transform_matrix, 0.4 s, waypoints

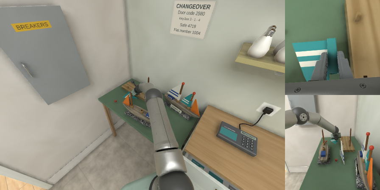R 867 -44 879, 63 32 -71, 55 -82 12, 18. Head -19 41. Camera 13 123 1607, 71 -24 -66, -32 -95 0
matrix: 0.544 0.553 0.631 0.867 0.466 -0.825 0.321 -0.044 0.698 0.119 -0.707 0.879; gripper: 0.018
head: -0.325 0.720

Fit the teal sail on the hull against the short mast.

matrix: 0.353 0.665 0.658 0.850 0.793 -0.586 0.167 -0.045 0.496 0.463 -0.735 0.961; gripper: 0.000
head: -0.326 0.720
